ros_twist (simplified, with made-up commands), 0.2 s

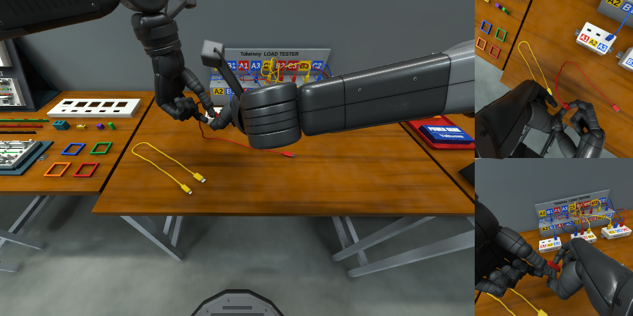R 540 49 165, 30 64 -71, 91 -42 0, 3, tips 18 34 106, 18 58 108, 7 45 62, -10 43 56, -22 42 51. L 523 69 192, -27 -65 -71, -28 -65 71, 5, tips 15 -32 124, 16 -62 125, 6 -44 73, -10 -40 66, -21 -39 59. Base. Head 0 36. Camera 199 1 427, 65 0 -76, 0 -100 0

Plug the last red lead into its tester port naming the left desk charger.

right_twist: {linear: {x: 0.001, y: -0.002, z: -0.001}, angular: {x: 0.00, y: 0.00, z: 0.00}}
right_gripper: {position: 0.000}
right_thumb: {thumb_x: 0.000, thumb_y: 0.000, thumb_z: 0.000}
right_index: {index_x: -0.005, index_y: 0.005, index_z: 0.004}
right_middle: {middle_x: 0.000, middle_y: 0.000, middle_z: 0.000}
right_ring: {ring_x: 0.000, ring_y: 0.000, ring_z: 0.000}
right_little: {little_x: 0.000, little_y: 0.000, little_z: 0.000}
left_twist: {linear: {x: 0.046, y: -0.037, z: -0.020}, angular: {x: 0.00, y: -0.02, z: 0.05}}
left_gripper: {position: 0.007}
left_thumb: {thumb_x: -0.002, thumb_y: 0.011, thumb_z: 0.002}
left_index: {index_x: -0.002, index_y: -0.009, index_z: 0.003}
left_middle: {middle_x: 0.000, middle_y: 0.000, middle_z: 0.006}
left_ring: {ring_x: 0.000, ring_y: 0.000, ring_z: 0.000}
left_little: {little_x: 0.000, little_y: 0.000, little_z: 0.000}
cmd_vel: {linear: {x: 0.000, y: 0.000}, angular: {z: 0.00}}
head: {pan: 0.00, tilt: 0.00}
